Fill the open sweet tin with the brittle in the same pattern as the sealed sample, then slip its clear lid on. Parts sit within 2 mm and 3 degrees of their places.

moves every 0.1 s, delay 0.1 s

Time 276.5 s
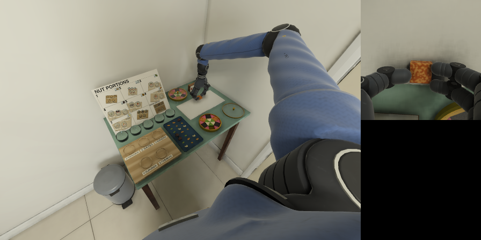C548 R535681475500600500420500440028t500474659i515524660m485525660e594550392

Rt500502498i500499499m500500499
Rm500500499
Rt500504499i500497499m500498499
hold
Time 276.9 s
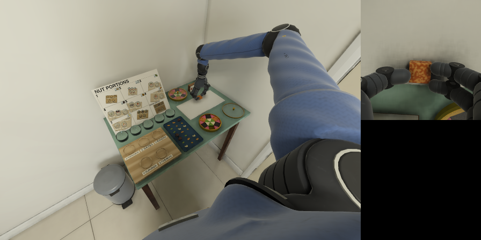C548 R535681475500600500420500440028t500473658i515523660m485523659e594550392

Rm500497499
Rt500504498i500496499m500496499
Rt500505498
R500496498i500495499m500495499
R500493498
R499489499t500507497i500494498m500494498
R500486495
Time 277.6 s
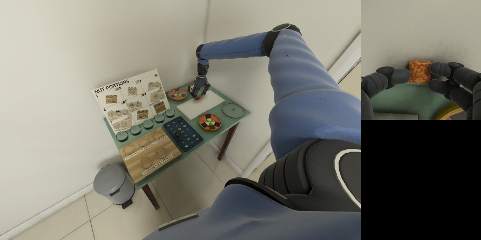C548 R536679474500600500420500440027t500473659i515522660m485522660e594549392

R501486487t500509496i500493497m500493497
R504488476500502500500e518495493
R505490465500504500500e524495490
R507492454500508500500t500510496i500492497m500492497e534498485
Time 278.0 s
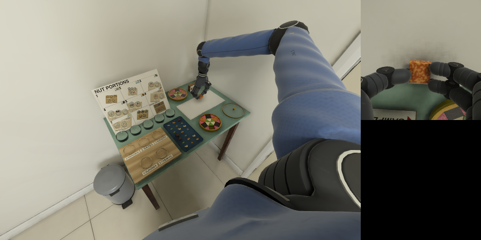C548 R537675468500600500419500441026t500473659i515522660m485522660e603546388

R508494447500511500500e538502482
R509495443499513500500e537505481
R509497441499515500500e536504480
R509498441499515500500e533504480
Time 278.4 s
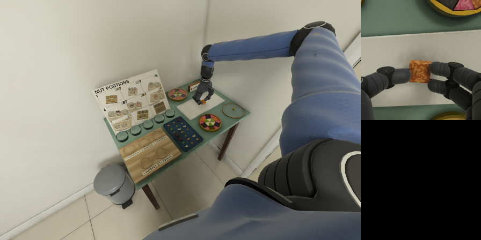C548 R540673449500600501412501453026t500473660i515522660m485522660e616546382

R509499441498516500500
R508499442498515501500
R509500442499514500500t500510495i500493497m500493497
R509501442499513500500
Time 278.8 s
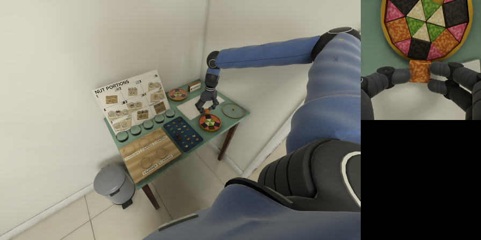C548 R544673425500600501403500474026t500473660i515522660m485522660e631548373

R508502447499510500500e523505481
R507503454499507500500e519502484
R504503464
R503504474
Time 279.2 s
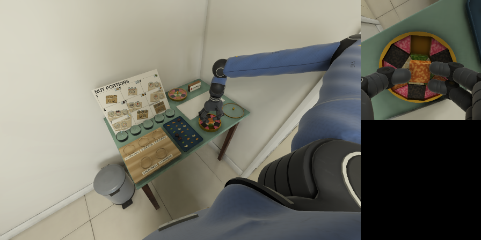C548 R547674404500600502401500489026t500473660i515522660m485522660e641550365

R502504483
R501503491
R500501496499500500500
R500499498
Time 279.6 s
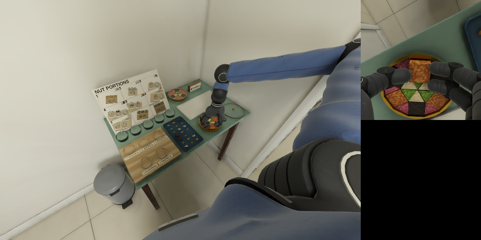C548 R548676396500600501401500489026t500473660i515522660m485522660e643551362

hold
hold
R500499499
R500501499499500500500
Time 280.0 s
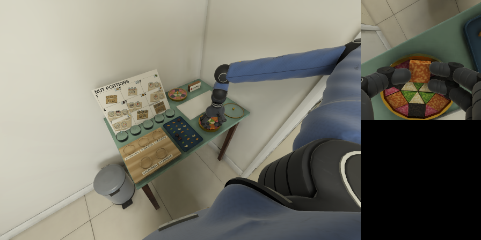C548 R549676396500600500401500489026t500473660i515522660m485522660e643551362

R500503499
R500505499
R500505499
R500503499
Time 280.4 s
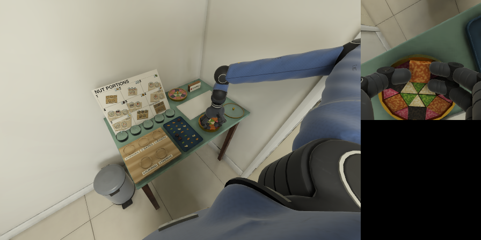C548 R549679396500600499401500489026t500473660i515522660m485522660e642552363

hold
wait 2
Rt500505498i500497499m500497499
Rt500499500i500499500m500499500
Rt500498500i500502500m500502500
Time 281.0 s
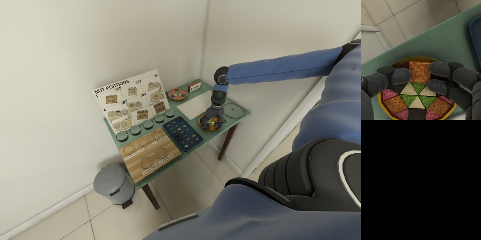C548 R549679396500600499401500489026t500473660i515522661m485522660e642552363

Rt500497500i500503500m500503500
Rt500496500i500504500m500504500
Rt500499500i500504500m500503500
hold
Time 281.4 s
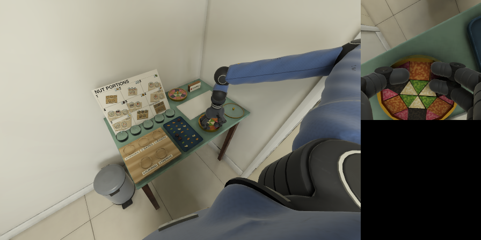C548 R549679396500600499401500489032t500470660i515525661m485525660e642552363

Rt500502499i500501499
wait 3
R499494499
R500490499
R505488503
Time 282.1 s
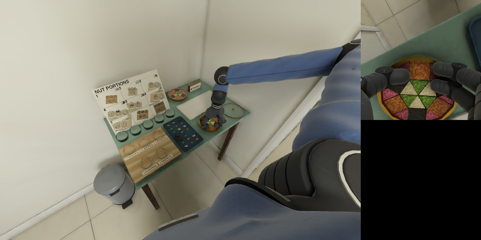C548 R549679396500600499401500489032t500472659i515527660m485526660e643552363

R511488509
R519489518
R527491524
R535493531
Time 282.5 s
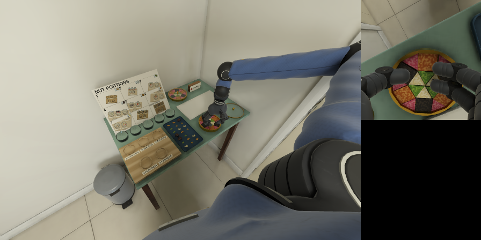C548 R555674402500600499401500489032t500472659i515527660m485526660e647552358

R539494534501500500500e514500485
R541495536e511499488
R541495537e507500492
R540497536e505501495
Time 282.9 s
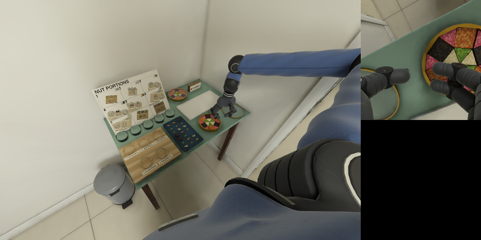C548 R569672415500600499401499489032t500472659i515527660m485526660e651552354

R541499537501499500500e503501497
R539500535e499502500
R534500530e498499502
R527501525
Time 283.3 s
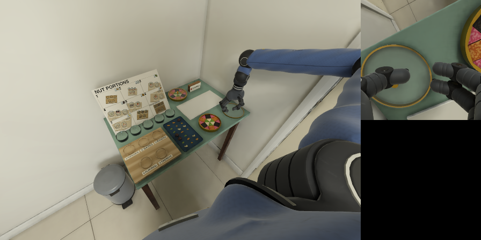C548 R588673432499600499401499488032t500472659i515527660m485526660e653552352

R521501520
R514503512
R508503506
R503501502
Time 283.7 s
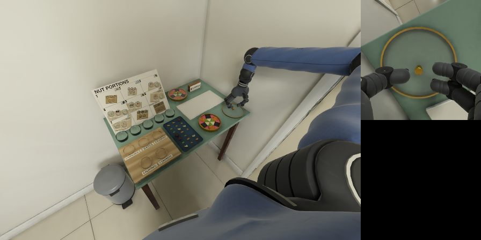C548 R596674440499600499401499488032t500472659i515527660m485526660e652552353

R501499499501500499500
hold
hold
hold
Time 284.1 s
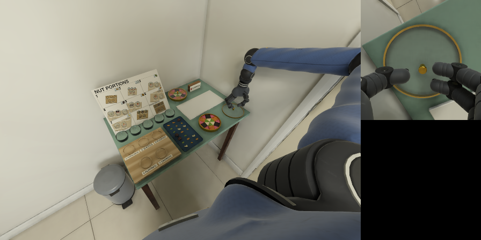C548 R597674441500600500401500488032t500472659i515527660m485526660e652552353

hold
R499501500t500505500i500495500m500495500
R499505500
R499508500m500495500
R499509499t500503500i500495500m500495500
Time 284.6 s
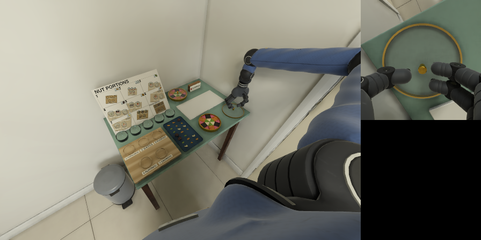C548 R597676441500600500401500488025t500475659i515523660m485523660e651552354

R499508498i500495500m500495500
R500507498t500503500m500495500
R500506499t500504500i500495501m500495500
R499505499t500504500i500495501m500495500
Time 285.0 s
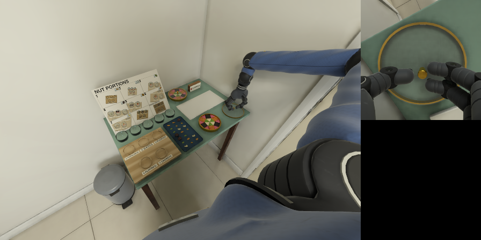C548 R597680441500600500401500488017t500478659i515518660m485517660e650553355

Rt500504500i500495500m500495500
Rt500504500i500494500m500495500
Rt500504500i500494500m500494500
Rt500505500i500498500
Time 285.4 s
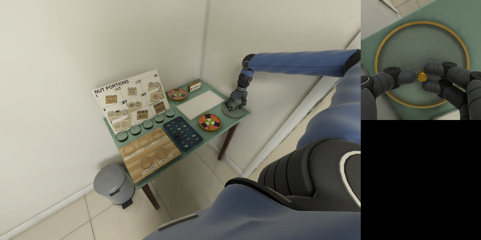C548 R597682441500600500401500488005t500483659i515512661m485511661e650553355

Rt500501499i500499499m500499499
Rt500502497i500498497m500499498
Ri500497497
hold
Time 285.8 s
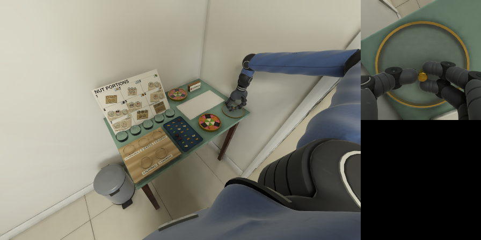C548 R597682441500600500401500488003t500484659i515511661m485509660e650553355

R500496499t500504499i500496499m500498499
R500493499
R500489498
R499486498
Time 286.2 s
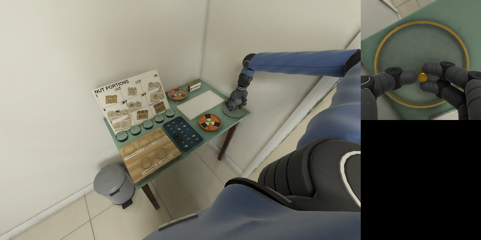C548 R597681441500600500401500488002t500485658i515511660m485509660e650553355

R494483495
R487481491i500496498m500497499
R477482484t500504498
R466484477i500495497
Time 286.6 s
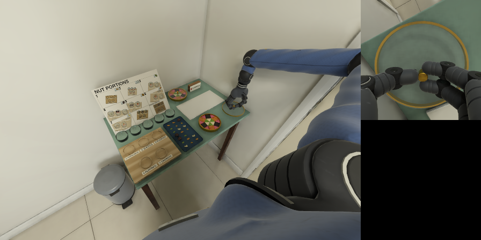C548 R594675439500600500401500488002t500485659i515511660m485509660e651552353

R456487470t500505497i500494497m500497499e495496505
R449490466e491495509
R447494465e489496512
R447497465e485498515
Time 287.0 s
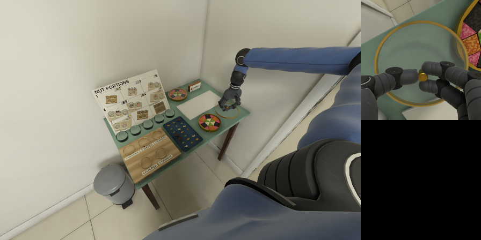C548 R577670428500600501401500488001t500485658i515510660m485508660e650551355

R451499467e486498515
R456502470e483500516
R464504475e486499514
R472506480
